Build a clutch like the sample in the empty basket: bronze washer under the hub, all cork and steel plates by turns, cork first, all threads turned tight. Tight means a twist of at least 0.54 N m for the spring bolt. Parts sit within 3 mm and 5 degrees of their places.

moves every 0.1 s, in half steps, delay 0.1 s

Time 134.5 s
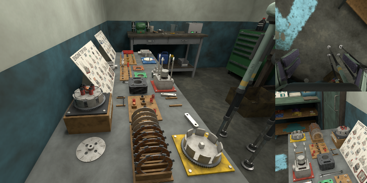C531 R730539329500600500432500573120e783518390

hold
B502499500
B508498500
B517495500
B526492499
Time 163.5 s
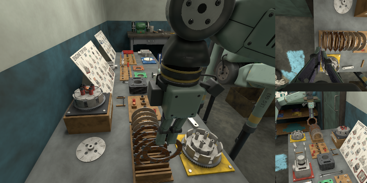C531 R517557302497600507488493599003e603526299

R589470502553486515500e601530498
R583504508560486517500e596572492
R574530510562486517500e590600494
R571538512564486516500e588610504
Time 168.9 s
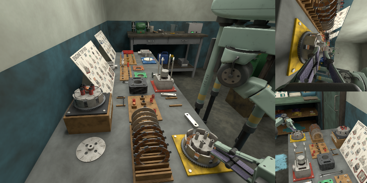C531 R562587313454524585488403521012e655595321

R510480481
R506488489
hold
hold
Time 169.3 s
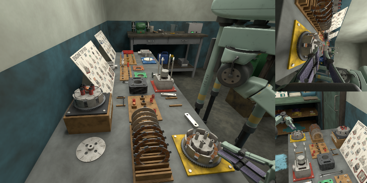C531 R564583309454524585488403521012e654592319

hold
R488474510490502498503e501472486
R475448526478506495500e498448473
R455450549461510489500e486428459
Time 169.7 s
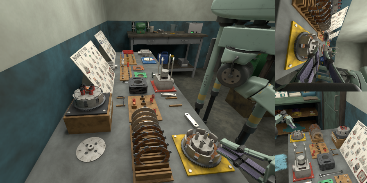C531 R562579311455529585487404526013e655590318

R438468566449512483500e474414451
R428476575443514483500e459398446
R429476574443516483500e447388448
R429474574442516484500e426378450
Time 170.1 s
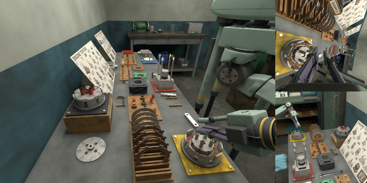C531 R549572325469564571481423561015e649571307

R429476574442514484500e408366460
R426474574442514484500e387354473
R428474573442514484500e369352491
R428472573442514484500e354350514
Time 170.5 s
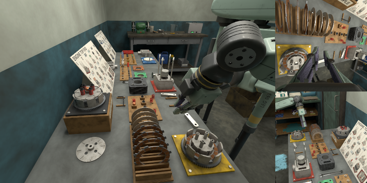C531 R533566341486591538482460590015e629542298

R427478568444514484500e342382531
R420498551458510488500e347436531
R415518530474506494500e365488524
R427530510486504496500e400526509
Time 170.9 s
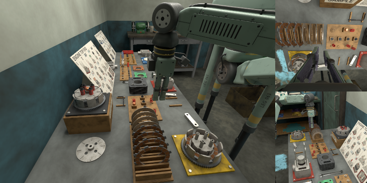C531 R516564354499600503489497599015e595517303

R446534499
R469524495
R490508498
hold
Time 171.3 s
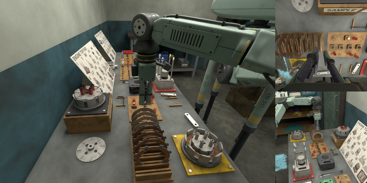C531 R506569354501600499490501600015e580521304

hold
hold
hold
R500518500501500502500
R500536500
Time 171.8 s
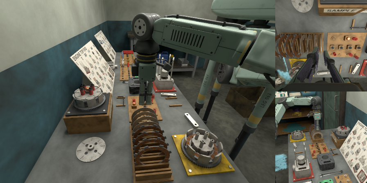C531 R506569354500600500490500600015e580522304

R502540499
R500536500
R500520500
R500506500
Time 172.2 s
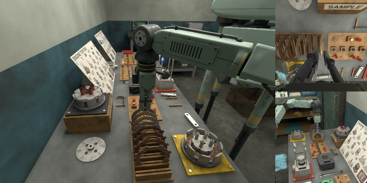C531 R506577354500600500490500600015e580526303

hold
hold
R500500500500498500485
hold
hold
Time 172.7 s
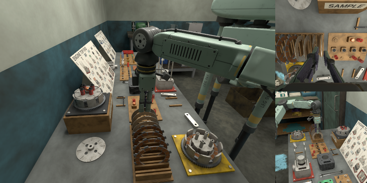C531 R506578354500600500490500599015e580526303

hold
hold
hold
hold
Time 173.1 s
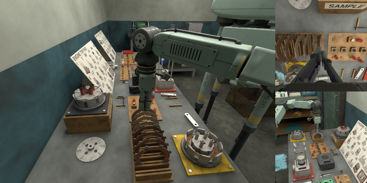C531 R506578354500600500489500599001e580526303

hold
R500478500
R500438500e505470509
R517406498505498503500e526462506
R543394498514496507500e554474496
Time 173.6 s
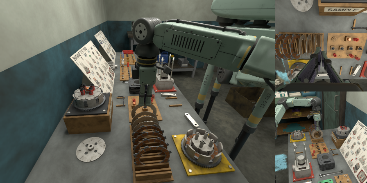C531 R506569354499600501489499599001e580523303

R571410484526490509500e593510476
R592438463541484514500e632558460
R597472441553480518500e656608458
R592504426558478521500e662648474
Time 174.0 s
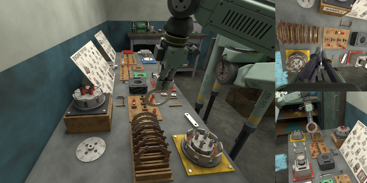C531 R523552349488597523482475595001e600526299

R587528420561478522500e656668500
R586536419561478522500
R585538424558478521500
R585542427558478521500
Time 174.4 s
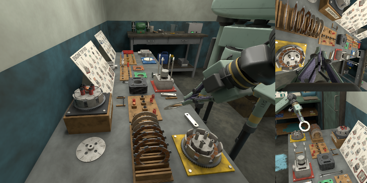C531 R542557332465574558476433570001e634560299

R582544432556478523500e577646584
R580546437556478523500e560630591
R568548447548482519500e538608584
R548558464535488513500
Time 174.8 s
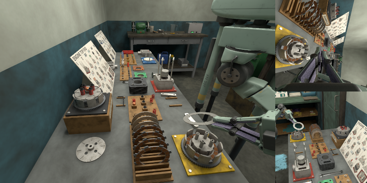C531 R560567318443537574482407532001e651593317

R527564479521492506500
R512562492
R502546499
R498522501500502500500
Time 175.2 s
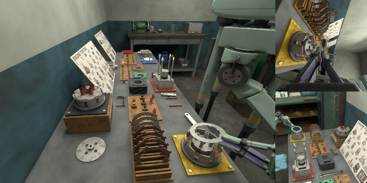C531 R565579314438524575485403519001e653608329

R500504500
hold
hold
hold
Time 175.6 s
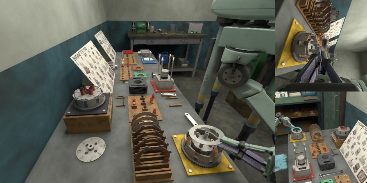C531 R565581314439524575485403519001e652609330

R500514500
R499528498
R499532498e500510513
R499528498
R502516499
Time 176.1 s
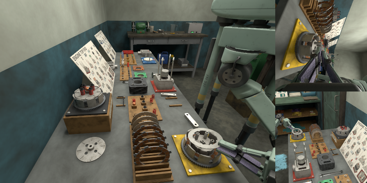C531 R565586314439524576485403518001e651611332

R500506500
hold
hold
R500500500500500500510
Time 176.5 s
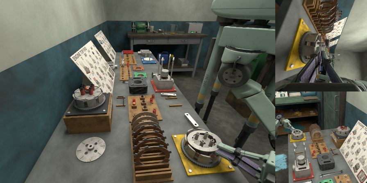C531 R565588314439524575485403519001e651612333

R500500500500500500506
hold
hold
R502500499
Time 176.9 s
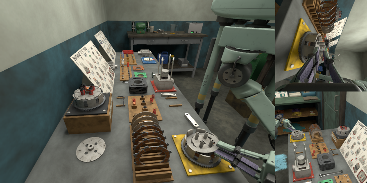C531 R565588314439524575485403519012e651612332

R506498492
R513494484
R514492480
R514490480
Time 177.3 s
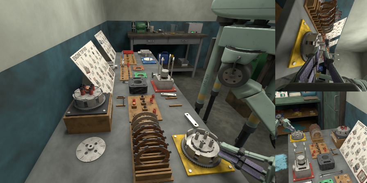C531 R566587311439524575485403519012e652611332

R511486485
R508482491499500498500
R505488496
hold
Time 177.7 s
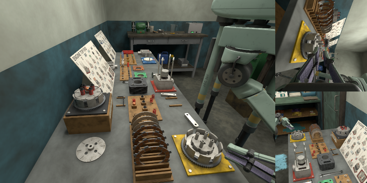C531 R569584309439525575484403519012e652608329

hold
R492466499493502498503
R480438499482506494500
R456444501465514487500e487412424
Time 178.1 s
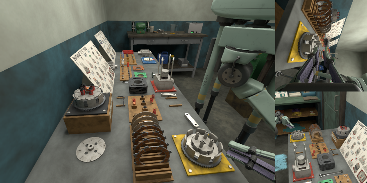C531 R568579308440528575483404523014e653606328

R436464505452520481500
R429474506446522478500e465378419
R426474506444522477500e460358426
R427474504442520479500e454348440
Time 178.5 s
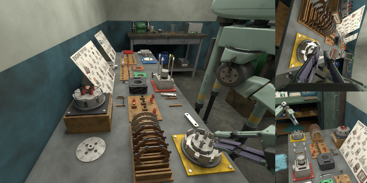C531 R554571309458562566476422558015e647583310

R427474504442520479500e445348455
R427474504444522477500e426356466
R429474503444522477500e416352482
R428474502442522479500e408358497
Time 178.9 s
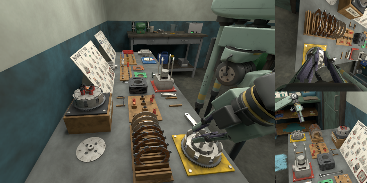C531 R538565310481590538478458588015e634551299

R428476502446520480500e403386507
R416494498454516484500e393424508
R411518495467510489500e396458508
R424532494482506494500e422488504
